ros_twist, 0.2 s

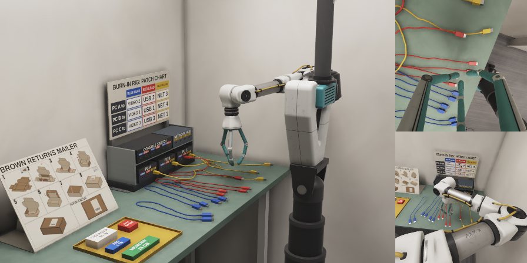R 418 -268 119, -7 3 -100, -97 24 7, 20, tips 0 -11 200, 19 12 200, -13 7 200. Base. Camera -510 1583 781, 50 -83 -25, -86 -51 0

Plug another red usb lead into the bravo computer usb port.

twist: {linear: {x: -0.142, y: 0.086, z: -0.070}, angular: {x: 0.00, y: -0.08, z: 1.39}}
gripper: {position: 0.020}
thumb: {thumb_x: 0.000, thumb_y: 0.000, thumb_z: 0.000}
index: {index_x: 0.000, index_y: 0.000, index_z: 0.000}
middle: {middle_x: 0.000, middle_y: 0.000, middle_z: 0.000}
cmd_vel: {linear: {x: 0.000, y: 0.000}, angular: {z: 0.00}}
